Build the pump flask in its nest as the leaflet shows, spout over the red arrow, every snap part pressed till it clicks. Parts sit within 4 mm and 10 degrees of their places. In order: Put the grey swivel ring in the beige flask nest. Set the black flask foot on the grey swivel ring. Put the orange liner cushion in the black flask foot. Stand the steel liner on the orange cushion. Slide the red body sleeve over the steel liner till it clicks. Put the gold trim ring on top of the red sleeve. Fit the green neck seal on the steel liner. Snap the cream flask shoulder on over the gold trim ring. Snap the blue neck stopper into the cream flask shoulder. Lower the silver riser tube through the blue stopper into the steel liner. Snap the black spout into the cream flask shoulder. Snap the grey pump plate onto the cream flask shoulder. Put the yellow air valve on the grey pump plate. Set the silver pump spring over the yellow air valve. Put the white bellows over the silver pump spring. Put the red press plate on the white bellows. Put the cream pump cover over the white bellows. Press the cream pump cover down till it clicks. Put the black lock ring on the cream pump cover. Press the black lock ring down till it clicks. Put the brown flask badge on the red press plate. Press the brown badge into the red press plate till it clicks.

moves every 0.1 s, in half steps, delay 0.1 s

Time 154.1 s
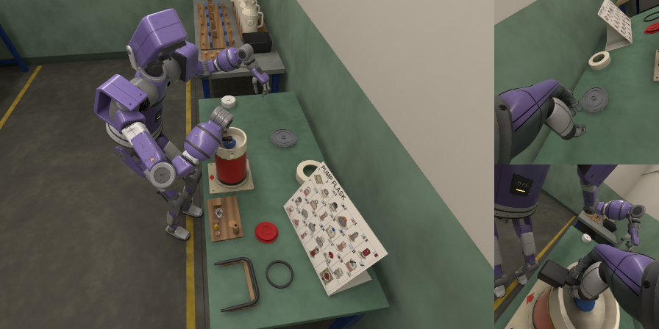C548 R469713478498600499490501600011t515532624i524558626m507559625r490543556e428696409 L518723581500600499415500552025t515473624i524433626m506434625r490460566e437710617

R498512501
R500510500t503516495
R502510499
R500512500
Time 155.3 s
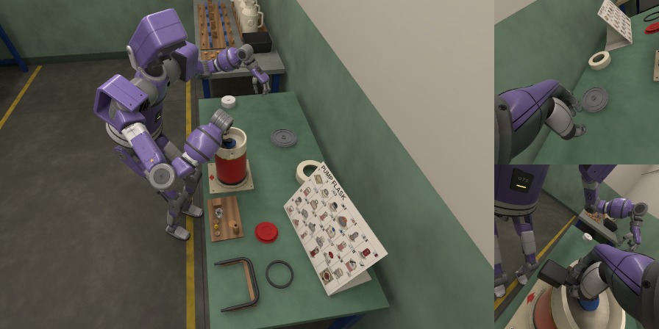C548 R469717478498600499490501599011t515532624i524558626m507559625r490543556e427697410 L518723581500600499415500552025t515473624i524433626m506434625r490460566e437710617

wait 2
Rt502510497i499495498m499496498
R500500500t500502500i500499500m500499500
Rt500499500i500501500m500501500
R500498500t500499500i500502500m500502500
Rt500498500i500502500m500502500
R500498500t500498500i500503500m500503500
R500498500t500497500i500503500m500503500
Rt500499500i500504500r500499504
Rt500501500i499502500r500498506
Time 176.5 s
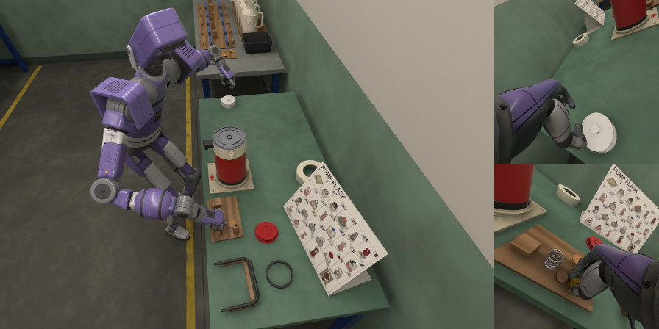C548 R466774404500600500599500514010t514534625i525559626m506559625r490540561e370713407 L470749634500600500420500560020t516477606i517429608m506456574r490460566e394714610

R501460502r500501497
R503438508500496500500
R505422516500492500500
R510410527500488500500r500501498
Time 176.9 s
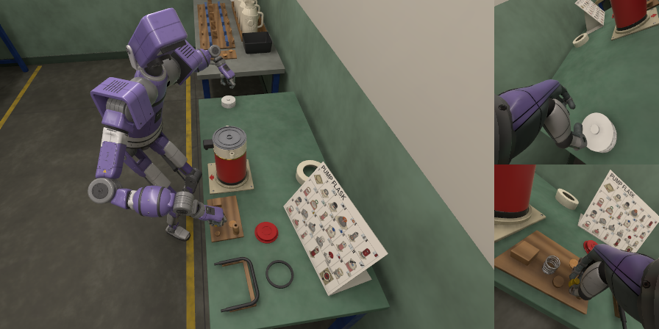C548 R466766405500600500599500515010t514534625i524558626m506559625r490541558e369710405 L470749634500600500420500560020t516477606i517429608m506456574r490460566e394714610

R510410539502486499500
R513408544502486499500
R515408550501488502500
R515414554501488502500
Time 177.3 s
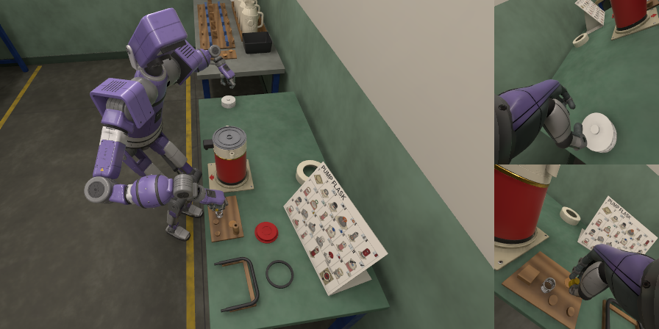C548 R469743414501600500597499526010t514534625i524558626m506559625r490542556e373703399 L470749634500600500420500560020t516477606i517429608m506456574r490460566e394714610

R518416558500486500500
R517418560500486500500
R516420563500486500500
R517424568502486499500
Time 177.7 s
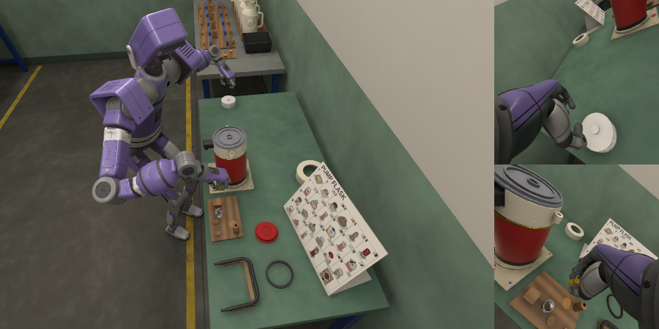C548 R472727425500600499594500534009t514534625i524558626m506559625r490542556e381702398 L470749634500600500420500560020t516477606i517429608m506456574r490460566e394714611

R517428572503486501500
R517430575501486502500
R516436577500486500500
R518440584500486500500
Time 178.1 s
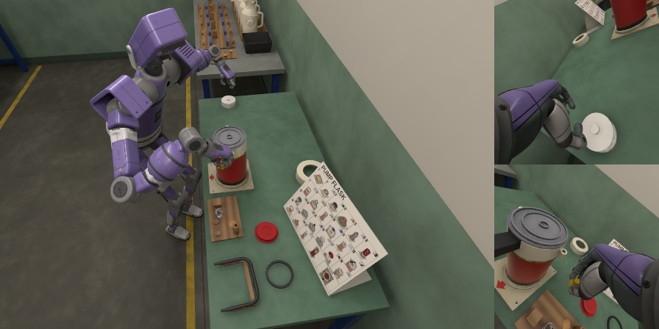C548 R475711440500600500590500543009t514534625i524558626m506559625r490542556e398701399 L470749634500600500420500560020t516477606i517429608m506456574r490460566e394714611

R517448586500486500500
R516458592502486499500
R515470595503486501500
R513490596501486502500
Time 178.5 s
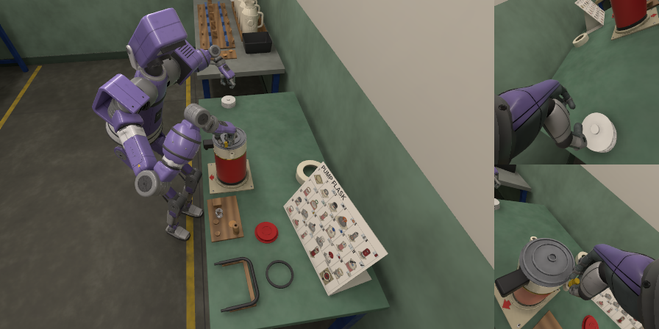C548 R478699460501600500585500553009t514534625i524558626m506559625r490542556e418698405 L470749634500600500420500560020t516477606i517429608m506456574r490460566e394714611

R511510592500486500500
R507530560502492499500
R501540528502494499500
R498528508
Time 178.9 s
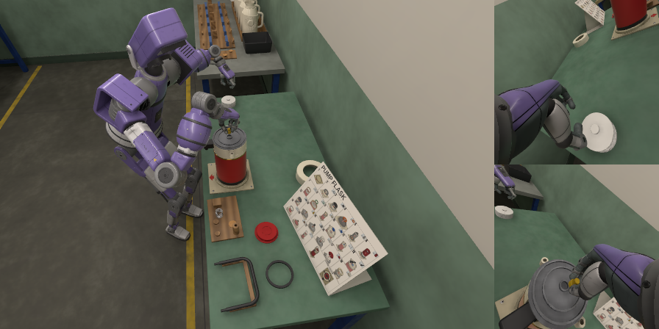C548 R480701478500600500580500560009t514534625i524558626m506559625r490542556e430699414 L470749634500600500420500560020t516477606i517429608m506456574r490460566e394714611

hold
hold
Rt503512496r500501500
hold
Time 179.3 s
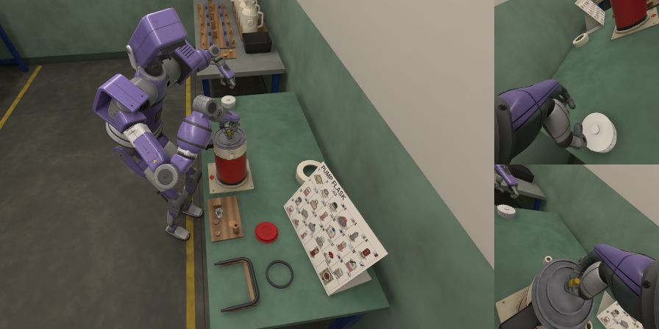C548 R480704479500600500579500562009t514534625i524558626m506559625r490542556e429702415 L470749634500600500420500560020t516477606i517429608m506456574r490460566e394714610

hold
R502504499
R502508499
R500510500502500499500
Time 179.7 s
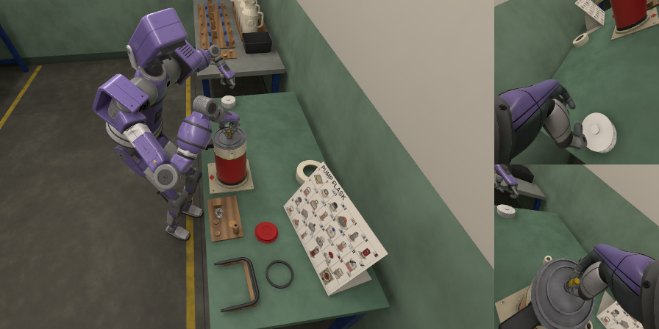C548 R480705479500600500579500562010t514534624i524558626m506559625r490543556e429702415 L470749634500600500420500560020t516477606i517429608m506456574r490460566e394714610

R500510500
R500510500
R500512500
R500510500
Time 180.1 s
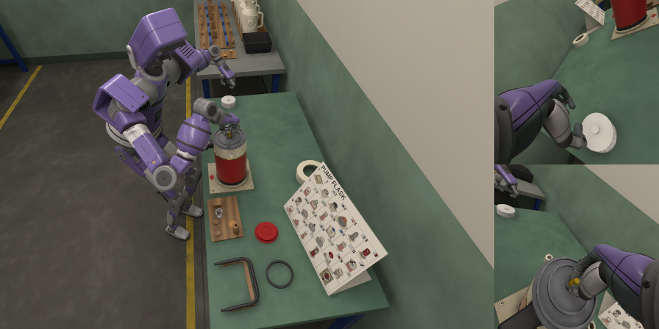C548 R480707479501600501579499562010t514534624i524558626m506559625r490543556e427703415 L470749634500600500420500560020t516477606i517429608m506456574r490460566e394714610

R500500500
hold
hold
hold
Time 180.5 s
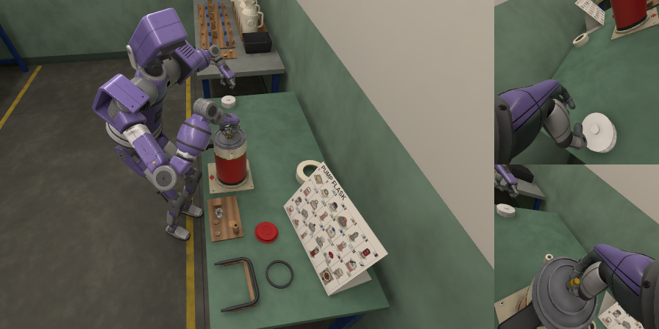C548 R480707479501600501579499562010t515534624i524558626m506559625r490543556e427704415 L470749634500600500420500560020t516477606i517429608m506456574r490460566e394714610

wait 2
Rt503512497
Rt501506499i499496499m500498500
Rt500499500i500501500m500501500
hold
Rt500499500i500502500m500502500
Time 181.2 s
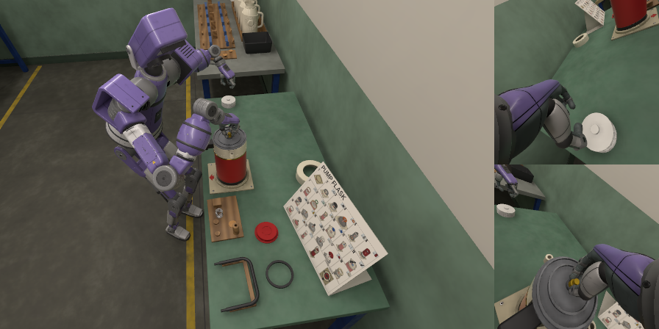C548 R480707479501600501579499562011t514533625i524559626m506559625r490543556e427704415 L470749634500600500420500560020t516477606i517429608m506456574r490460566e394714610

Rt500499500i500502500m500503500
Rt500497500i500503500m500504500
Rt500494499i500507499m500508500r500498504
Rt501496499m500505500r500497506
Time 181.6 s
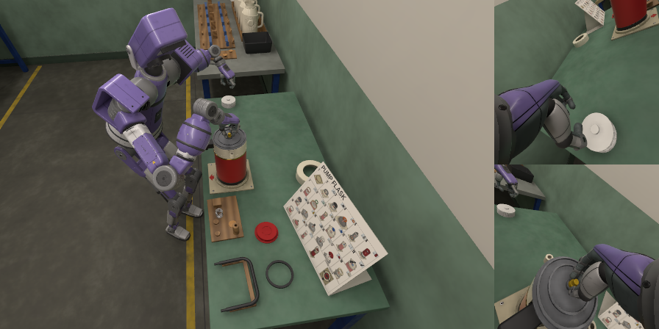C548 R480707479501600501579499562016t514531625i524561626m506562625r490543556e427704415 L470749634500600500420500560020t516477606i517429608m506456574r490460566e394714610

Rt501498500i499504500r500497507
Ri499501500r500499506
hold
hold
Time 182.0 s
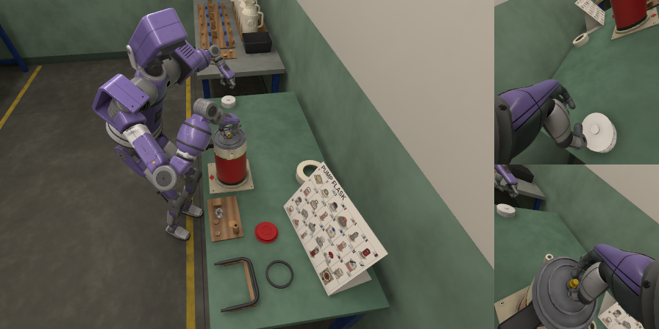C548 R480707479501600501579499562026t515527624i524567625m506567625r490540564e427704415 L470749634500600500420500560020t516477606i517429608m506456574r490460566e394714610

R499480498
R500458496500502500500t500497500i500503500m500503500
R503448482502506499500t500491500i500508501m500508501
R508450460502510499500t500489500i500511501m500510501r500500501
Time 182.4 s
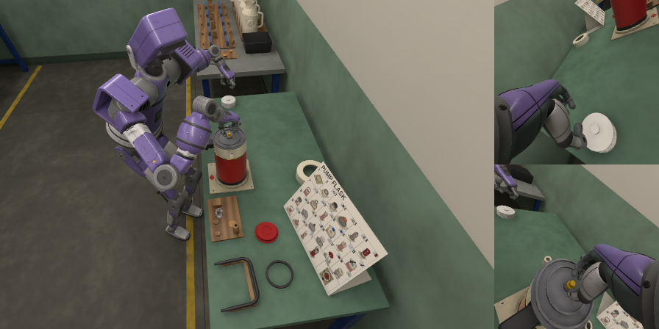C548 R480703479501600501579499561026t515526625i523568625m506568625r490540565e429701414 L470749634500600500420500560020t516477606i517429608m506456574r490460566e394714610

R510472430501516497500i500508500m500508500
R509498406502520496500
R506524401502520496500
R503540404501520497500
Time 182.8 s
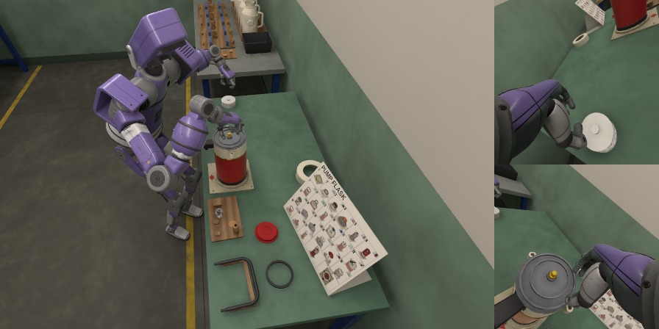C548 R483697465503600503585496552047t515516625i524578626m506578625r490540566e423698408 L470749634500600500420500560020t516477606i517429608m506456574r490460566e394714610

R496554408501522497500
R491564415501522497500
R485570424499522498500
R482576431498524501500
